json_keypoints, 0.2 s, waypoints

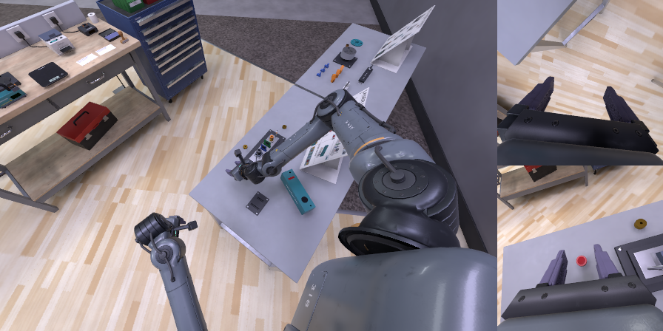R 481 -384 69, 67 -16 -72, -23 -97 1, 52. L 464 -9 147, -1 -5 -100, -56 83 -3, 94. Base. Camera 193 -55 895, 24 -40 -88, -86 -52 0
{"right": {"points": [400.4, -364.3, 155.0, 489.4, -348.9, 68.3, 473.3, -418.5, 68.8]}, "left": {"points": [465.2, -3.3, 266.9, 432.3, 38.4, 145.1, 495.9, -56.0, 148.9]}, "base": [0.0, 0.0, 0.000]}

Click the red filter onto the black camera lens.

{"right": {"points": [394.6, -371.4, 136.9, 487.6, -346.2, 56.9, 479.4, -417.2, 56.9]}, "left": {"points": [465.1, -3.3, 266.8, 432.2, 38.4, 145.1, 495.8, -56.1, 148.8]}, "base": [0.0, 0.2, 0.000]}
